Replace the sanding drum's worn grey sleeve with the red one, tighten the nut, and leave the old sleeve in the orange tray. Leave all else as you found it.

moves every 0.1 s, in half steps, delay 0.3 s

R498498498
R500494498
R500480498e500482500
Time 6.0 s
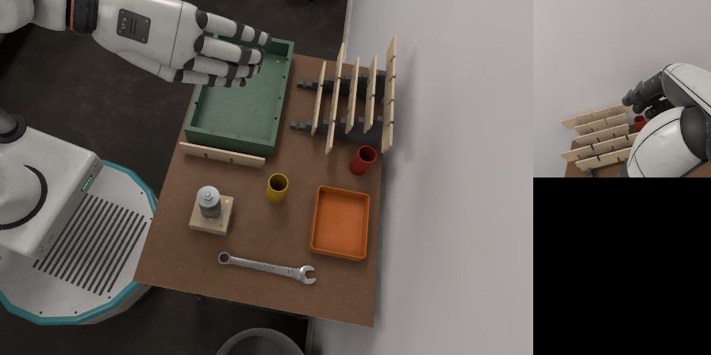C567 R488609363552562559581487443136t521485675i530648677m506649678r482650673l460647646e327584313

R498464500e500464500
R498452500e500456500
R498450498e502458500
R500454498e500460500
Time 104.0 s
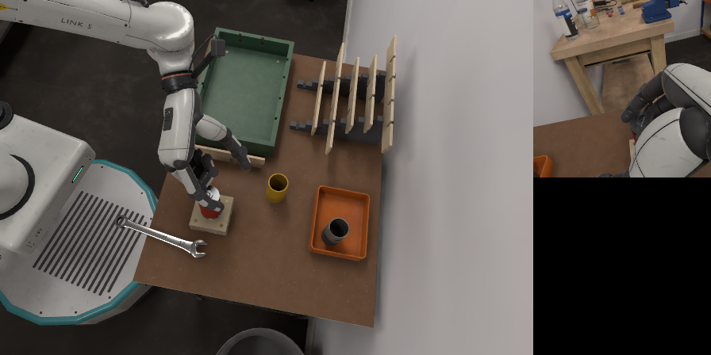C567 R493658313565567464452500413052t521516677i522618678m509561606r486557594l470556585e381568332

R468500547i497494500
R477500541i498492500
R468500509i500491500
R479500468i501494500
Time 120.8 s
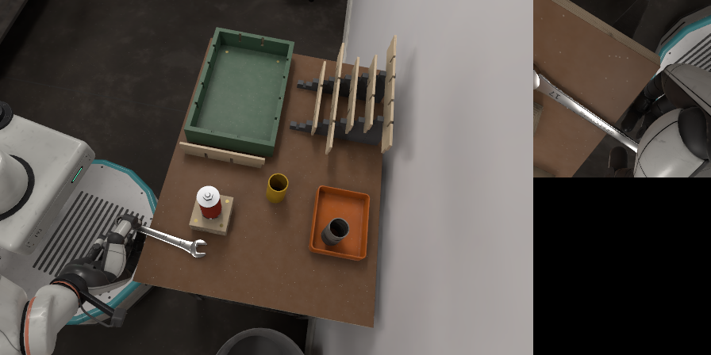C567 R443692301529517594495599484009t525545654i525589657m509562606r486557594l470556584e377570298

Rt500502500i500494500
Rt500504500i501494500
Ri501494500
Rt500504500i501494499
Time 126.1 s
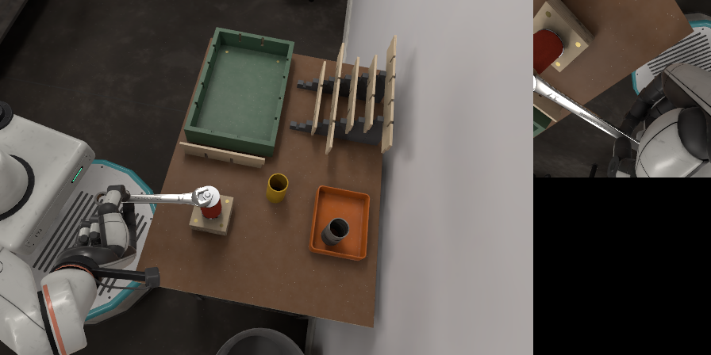C567 R444660307493517598496598483000t524557653i526577656m509564588r485561579l469560572e373567307

R502498500
hold
hold
hold
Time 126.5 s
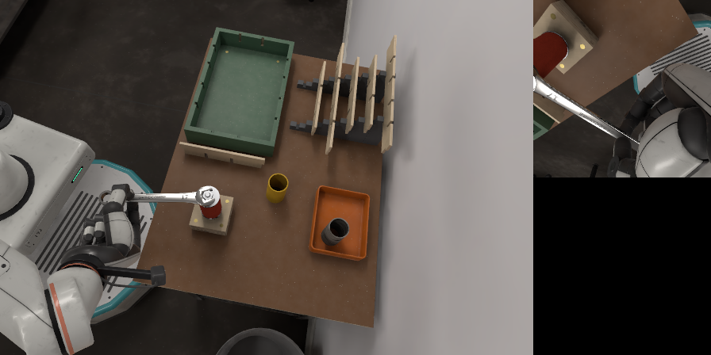C567 R445660307493517598496598483000t524557653i526577656m509564588r485561579l469560572e374567307

R497498504500502498500
R497498506500504498500
R497500508500506500500
R499500508500506500500
R499498506498506500500
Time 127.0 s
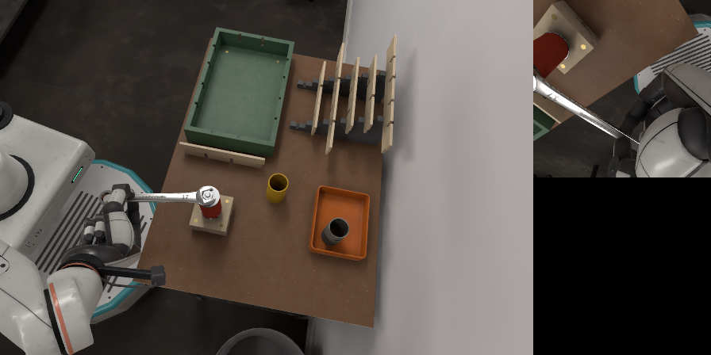C567 R445660308494517598497599483000t524557653i526577656m509564588r485561579l469560572e374567307

R499498506498506500500
R499498508500506500500
R499498508500504500500
R498498510500504500500
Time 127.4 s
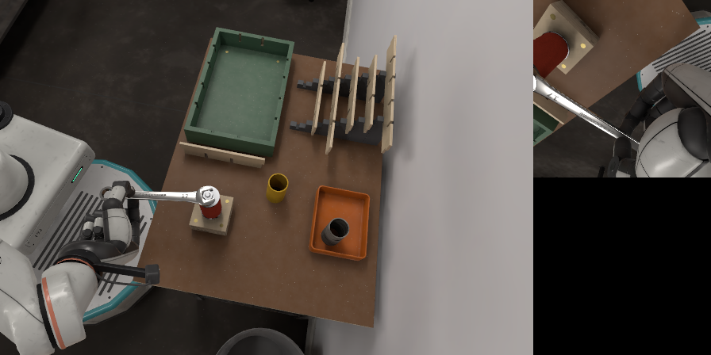C567 R445660309499517599496598483000t524557653i526577656m509564588r485561579l469560572e371566309

R498498512500506500500
R498498500500500500500
R498498498500498500500t504520490
hold
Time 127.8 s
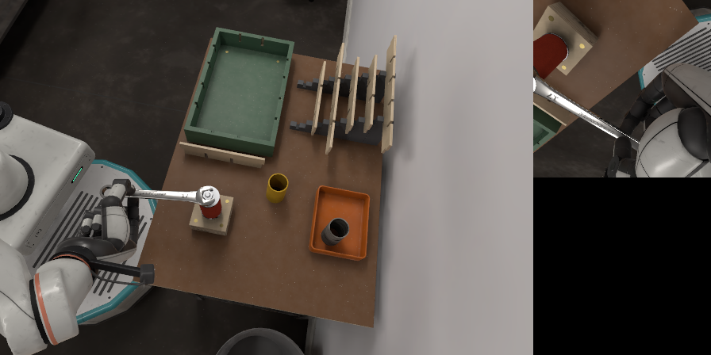C567 R445660310502517599495598483000t524557653i526577655m509564588r485561579l469560572e370566310

hold
hold
hold
R498500510500504498500
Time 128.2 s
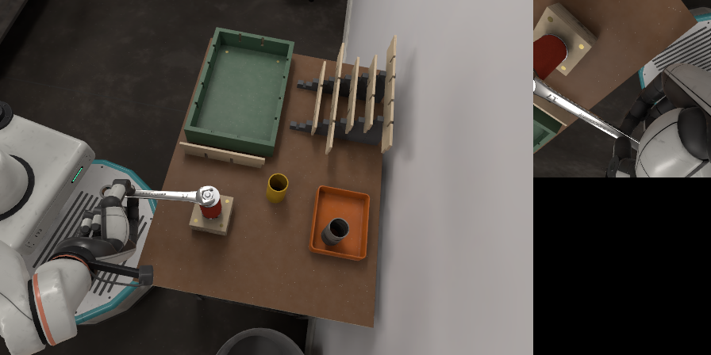C567 R445660310503517599495598483000t525557653i526577655m509564588r485561579l469560572e370566310

R497500516500506498500
R498498514
hold
R498500512
hold
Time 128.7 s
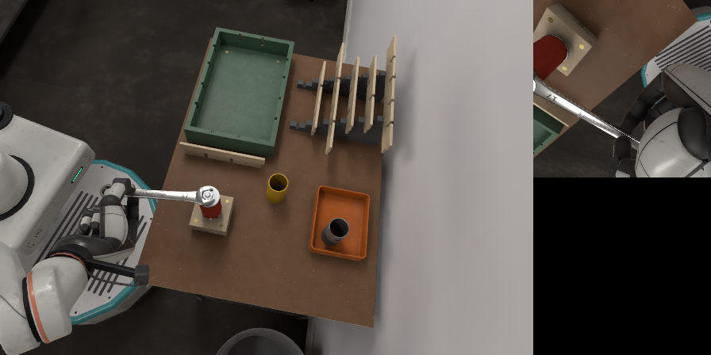C567 R445660310506517598495598483000t525557652i526577655m509564588r485561579l469560572e368566311

hold
R491496503502496500500
R485494495502492500500
R477490490500490500500
R472482485498490500500t502522488
R472458487
R482438489500504498500
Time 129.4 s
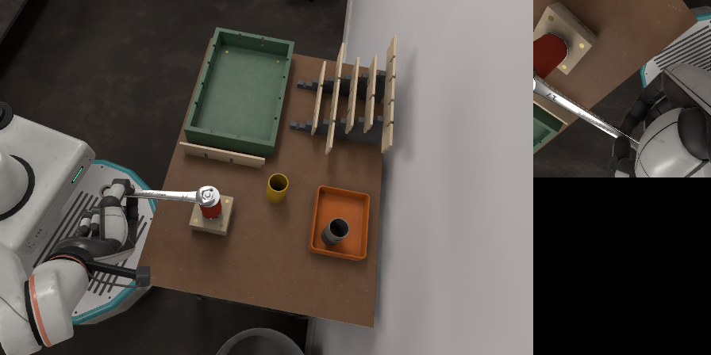C567 R444659309501516599496599484000t526557653i526577655m509564588r485561579l469560572e370566310

R494452485500518498500
R501480482501530496500
R505498481501534494500
R505510483501532496500
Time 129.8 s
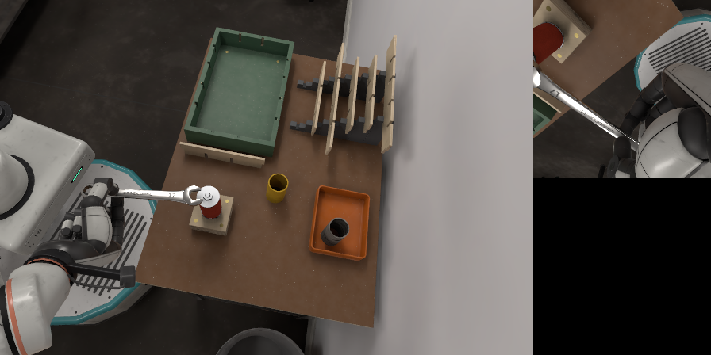C567 R440651307500517599496598483000t525557653i526577656m509564588r485561579l469560572e365565313

R504544487500524498500
R501580492498516498500
R501600496498510498500
R500602498
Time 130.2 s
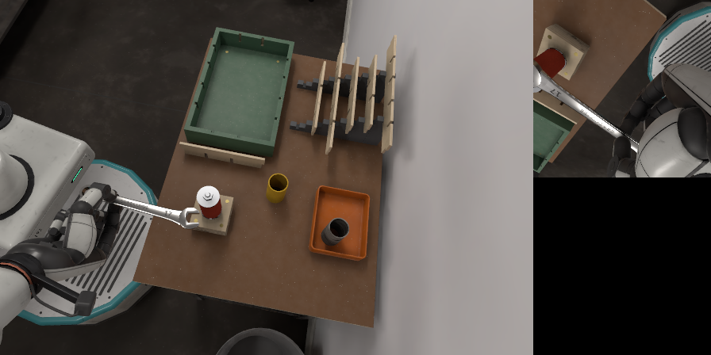C567 R442651302526516595495599484000t525557653i526577656m509564588r485561579l469560572e360564317

R498602500
R498598500
R498582500
R498564500
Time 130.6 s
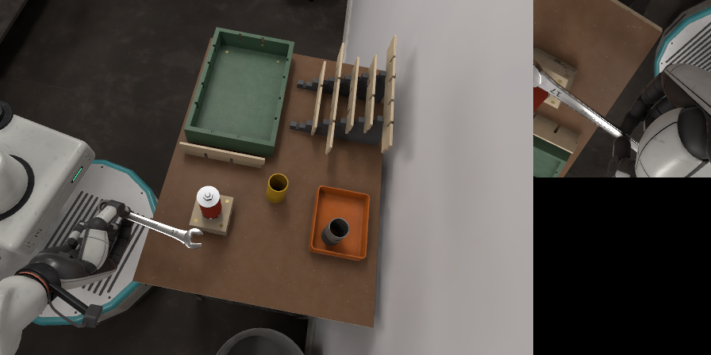C567 R443673302531515594496599486000t525557653i526577656m509564588r485561579l469560572e368566307

R498544500
R498528502
R498512502
hold
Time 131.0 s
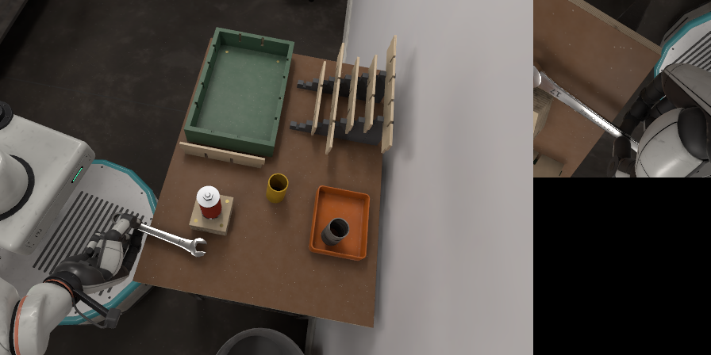C567 R443689301531515594496599486000t525557653i526577656m509564588r485561579l469560572e376569299

hold
Rt503516491i504483490
Rt501506497i501494497
Rt500499500i500500501
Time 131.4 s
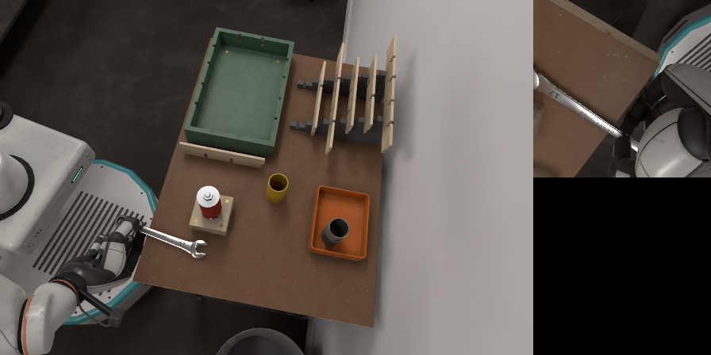C567 R443692301531516594495599485000t525557653i526577656m509564588r485561579l469560572e376569298

Rt500499500i500501500
Rt500499500i500501500
Rt500498500i500502499
Rt500494500i499506499m500499503r500499502l500499502
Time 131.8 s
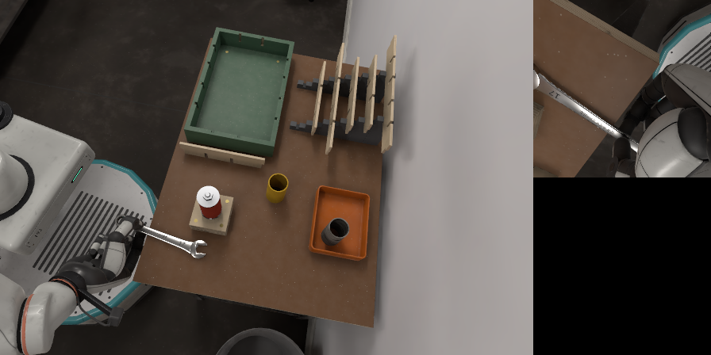C567 R443692302531516594495599484000t525555654i526578657m509564588r485561579l469560572e376569299

Rt500487500i499513499m500499508r500500505
Rt500489501i499513500m500500510r500498505l501497507
Ri499507501m500500509r500497509l501499504
Rm500500508l501498507
Rt500499500m500499506r500501505l501499506
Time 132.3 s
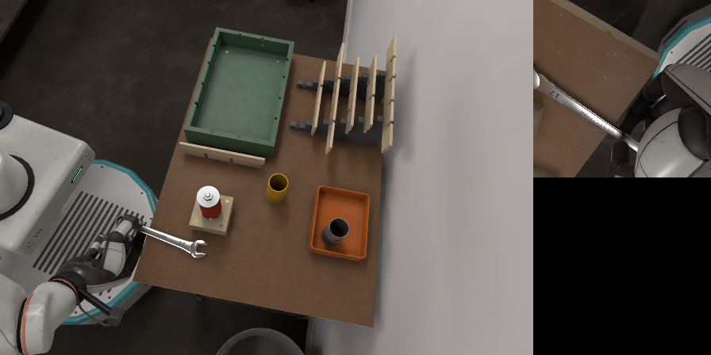C567 R443692301531516593495599484004t525549654i525585656m509563592r485560582l468559574e376569299

Rm500499504r500500503
Rr500500503
R498500498m500500501l501500502
R494498485r500499502
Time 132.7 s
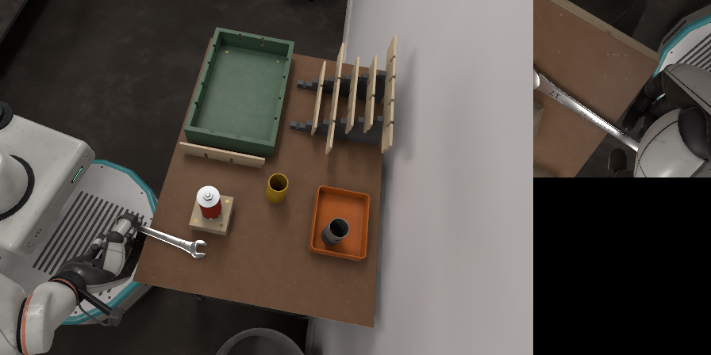C567 R443692301531517593495599484014t525542655i524593657m509562603r486558590l469556581e376569299

R489492470
R486474463493500503500
R485458467485500506500
R488438484476500508500
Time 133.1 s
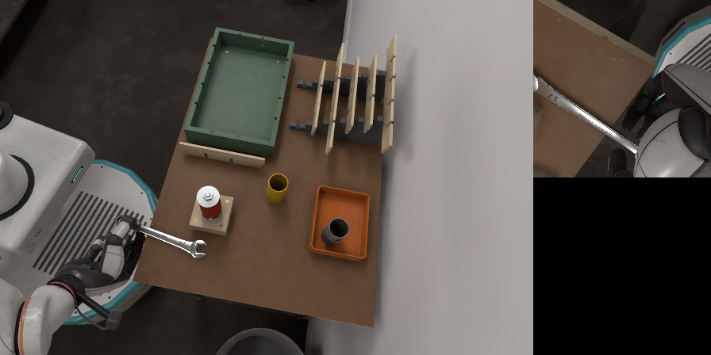C567 R442692299532517593495599484014t525541655i524593657m509562605r486557594l470556585e376569298

R492426501470498511500
R497424508461498514500
R507438507453498517500
R517456507446498520500
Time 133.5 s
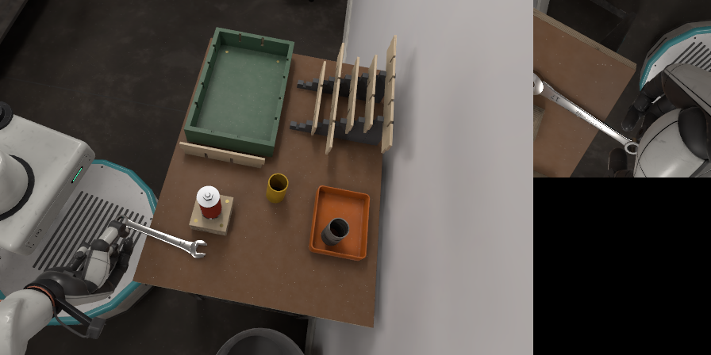C567 R439682293531531590490595471014t525542655i524593657m509562605r486557594l470556585e368566306

R527480507446498520500
R535498508446498520500
R537506506446498520500
R537506506444500517500
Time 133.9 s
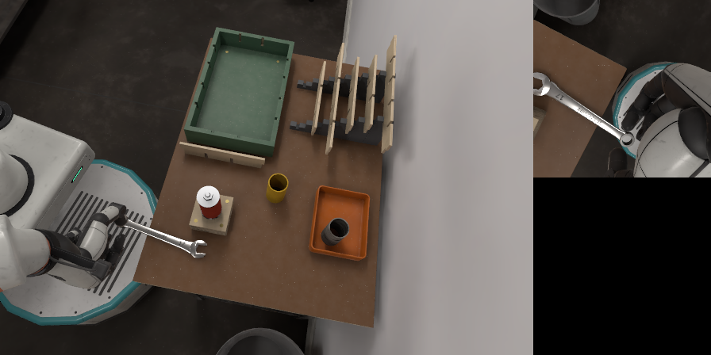C567 R441672293525566571479575438014t525541655i524592657m509562605r486557594l470556585e352564325

R537508508444500517500
R537512510444500519500
R535526508446500518500
R533540507455500515500
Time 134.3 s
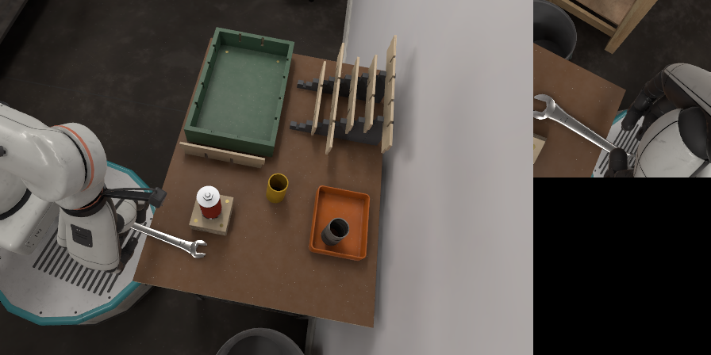C567 R448675293513592537471540413014t525542655i524592657m509562605r486557594l470556585e350564323

R519546505474500508500
R504542501491500503500
R496524499
R496508499
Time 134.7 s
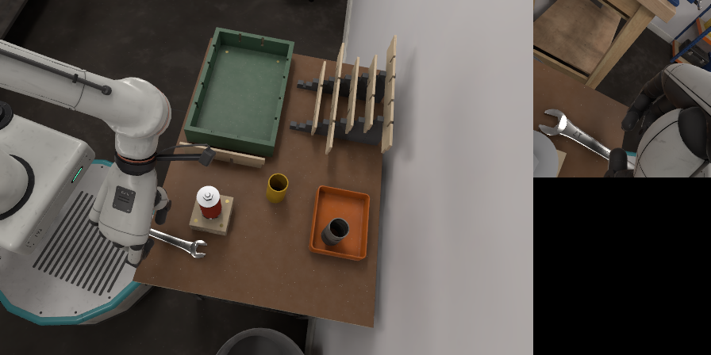C567 R456683293501600500468500405014t525541655i524592657m509562605r486557594l470556585e372565322

hold
hold
hold
hold
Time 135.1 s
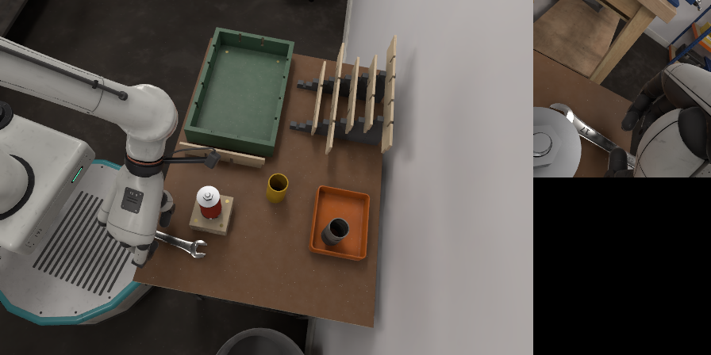C567 R456686293501600500468500405014t525542655i524592657m509562605r486557594l470556585e374566322

hold
R498500498
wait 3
R498502500
R498506500
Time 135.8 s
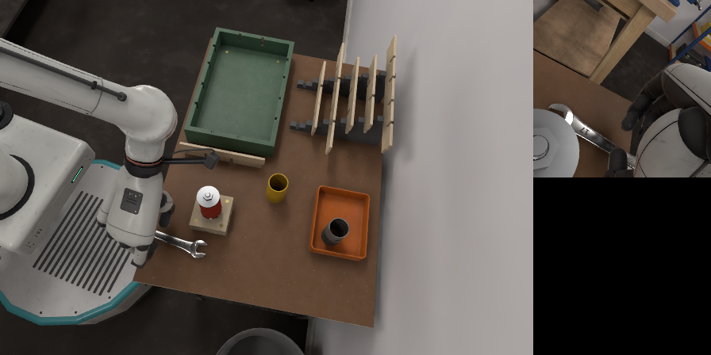C567 R456686293501600500468500405014t525541655i524592657m509562605r486557594l470556585e374566322

R498508500500502500500
R500510500
R500510498
R498510498
R498510500
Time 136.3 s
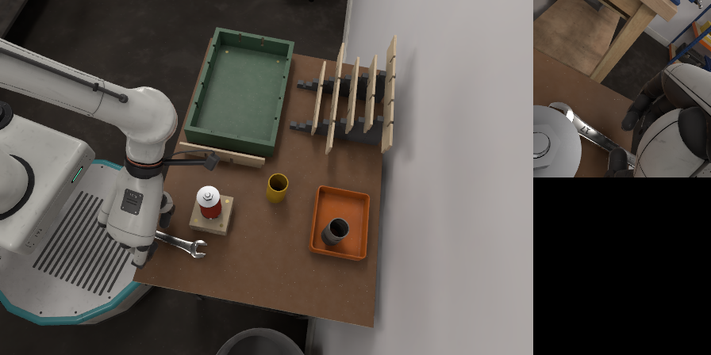C567 R455687293501600500467500405014t525542655i524592657m509562605r486557594l470556585e374566322

R498508500
R498506500
R498506500
R500506500
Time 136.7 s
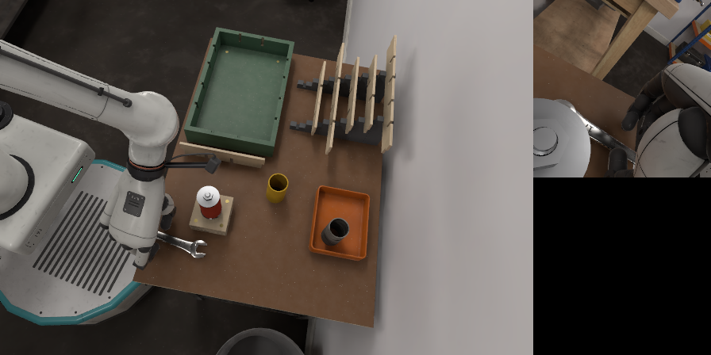C567 R455690293501600500467500406014t525542655i524592657m509562605r486557594l470556585e376566322

R500504498
R498502498
R498502500
R498504500
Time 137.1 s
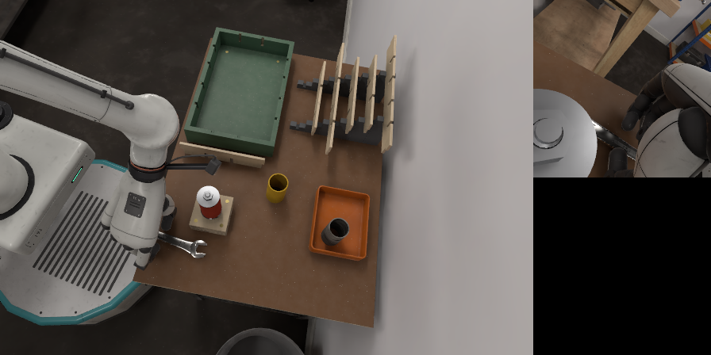C567 R456692293501600500467500405014t525542655i524592657m509562605r486557594l470556585e377567322

R498504500
R498504500
R498504500
R498498500
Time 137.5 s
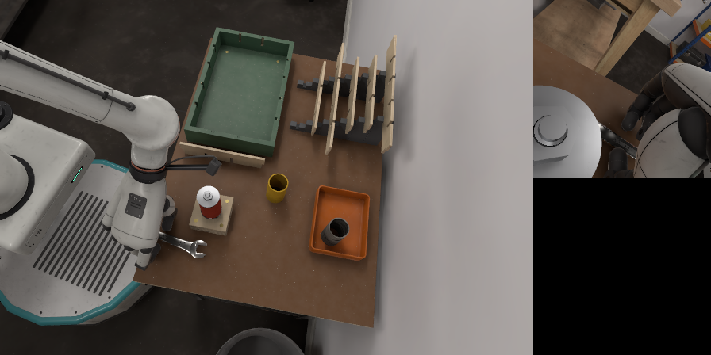C567 R456692293501600500467500405014t525541655i524592657m509562605r486557594l470556585e378567322

hold
hold
hold
Ri500499500
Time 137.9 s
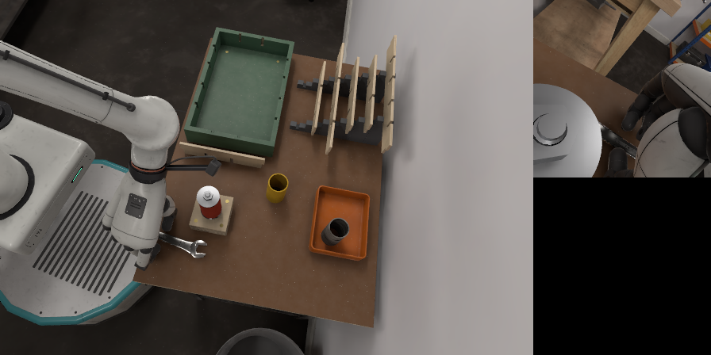C567 R455693293501600500467500405014t525542655i524592657m509562605r486557594l470556585e378567322

hold
Rt500503500i501496500
Rt500505500i501495500
hold
Ri500495500
Rt500502500i500495500
Ri500495500
Rt500503500i501495500
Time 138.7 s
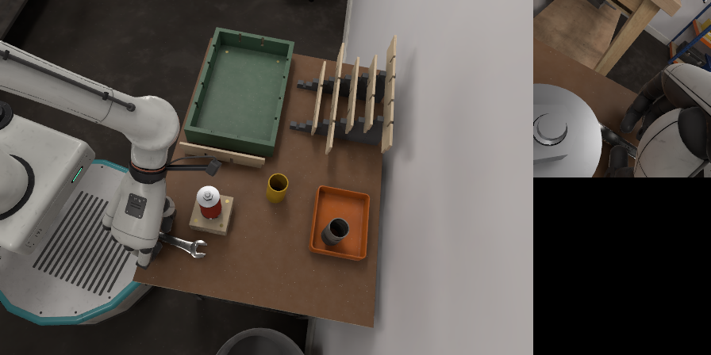C567 R455693293501600500467500405007t525546655i525587657m509562605r486557594l470556585e378567322

Rt500498500i501495500
Ri501495500
Rt500501499i500499499
Rt500505498i500499498m500500498r500501497l500500497
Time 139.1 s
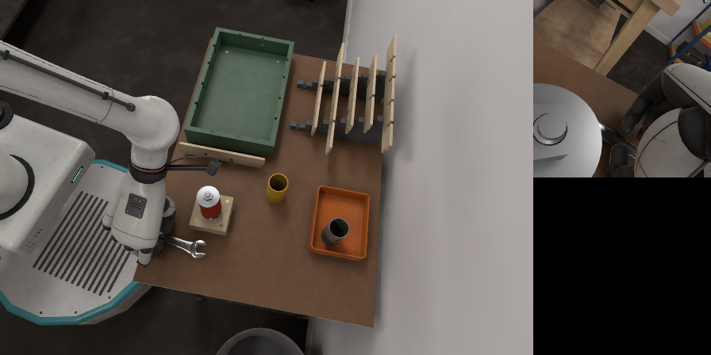C567 R455693293501600500467500405003t525547655i526582657m509562605r486557594l470556585e378567322

R498502500i500499498m500499495r500500496l501500496
Rt500505499i500497499r500500496
R498502498m500500495r500500496l501501496
Rm500500495r500500496
